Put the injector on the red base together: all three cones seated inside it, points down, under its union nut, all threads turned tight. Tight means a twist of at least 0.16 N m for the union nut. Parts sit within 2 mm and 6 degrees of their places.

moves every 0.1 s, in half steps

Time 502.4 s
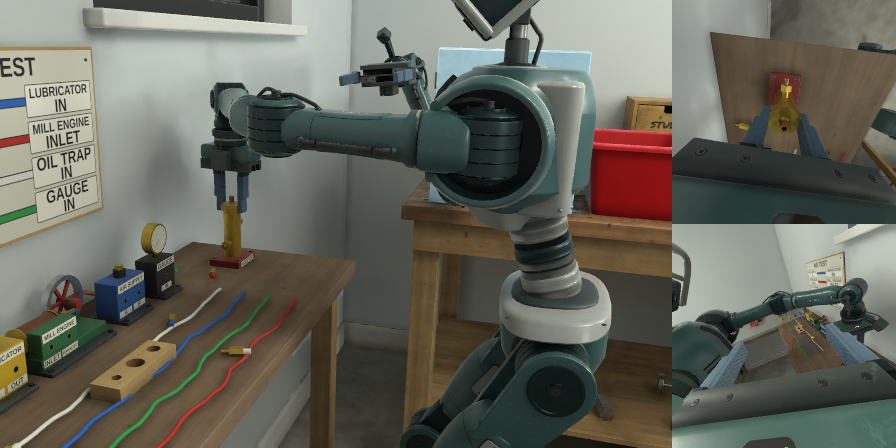C516 R515519585455507411411510546110e574581634 L449583564500600499591500459037e476531494

L502500501504610498500
L502500501503610500500
L503500500503610500500
L503500500503610500500
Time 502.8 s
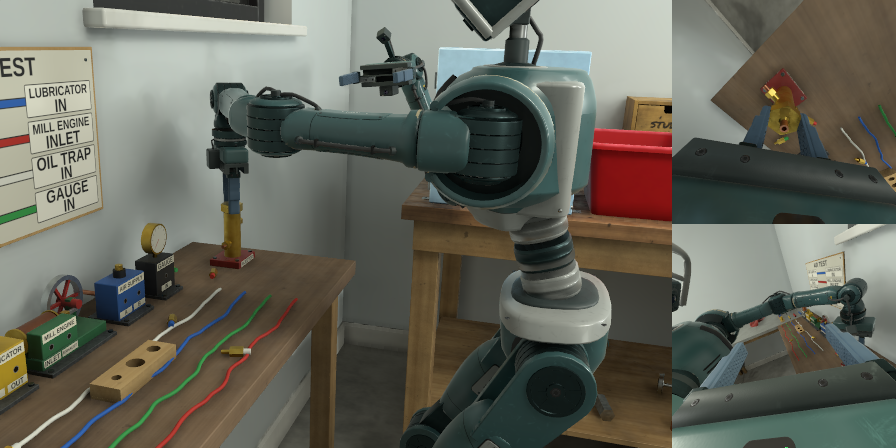C516 R515519585455507411411510546110e574581634 L449583564500600499523499403037e475531493

L503500500503610500500
L503500500503610500500
L503500500503610500500
L503500500503610500500
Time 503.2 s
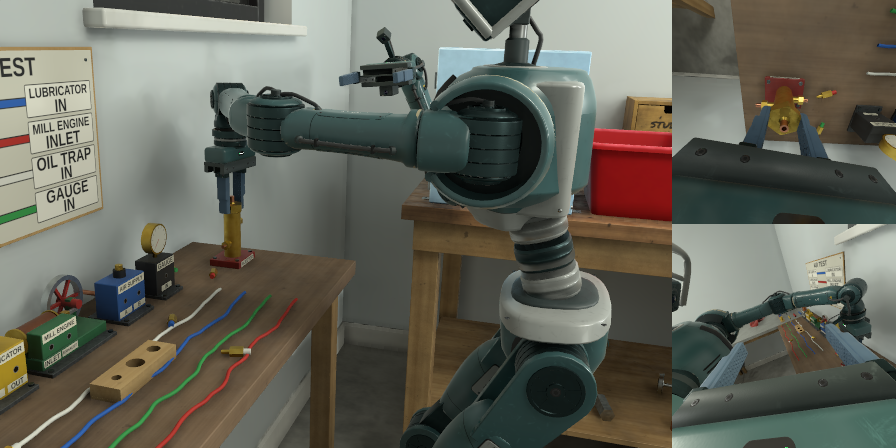C516 R515519585455507411411510546110e574581634 L449583564499600499446499416037e475531493

L503500500501610498500
L503500500501586498500
L503500500501544498500
hold
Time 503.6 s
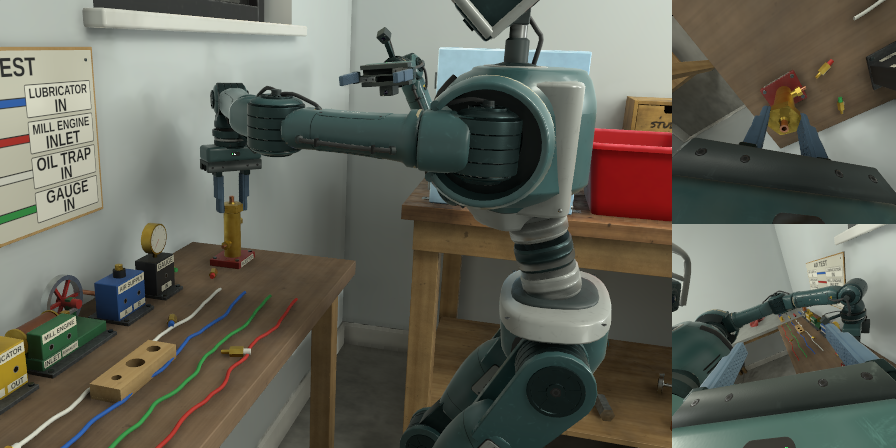C516 R515519585455507411411510546110e574581634 L449583564499600499412499452037e475531493

hold
L500500500500500500500
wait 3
L500500500500500500511
hold
